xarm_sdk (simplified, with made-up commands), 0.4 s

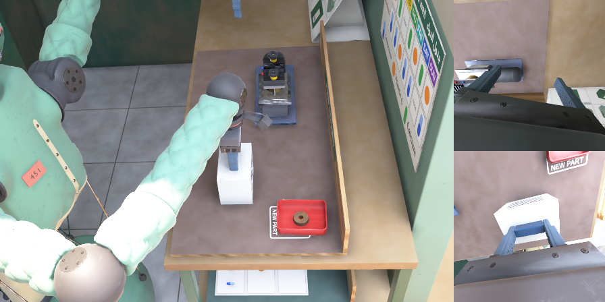R 653 115 128, 0 0 -100, 27 -96 0, 55. L 533 619 238, 0 0 -100, 0 100 0, 110. Camera 1005 -724 1125, -27 62 -73, 95 31 -9
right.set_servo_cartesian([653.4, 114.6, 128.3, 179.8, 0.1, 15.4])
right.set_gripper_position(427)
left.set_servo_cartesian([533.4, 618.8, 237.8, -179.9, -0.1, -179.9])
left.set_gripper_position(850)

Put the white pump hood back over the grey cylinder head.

right.set_servo_cartesian([654.2, 124.9, 173.1, 179.8, 0.2, 15.5])
right.set_gripper_position(350)
left.set_servo_cartesian([533.5, 619.1, 237.5, -179.9, -0.1, -179.9])
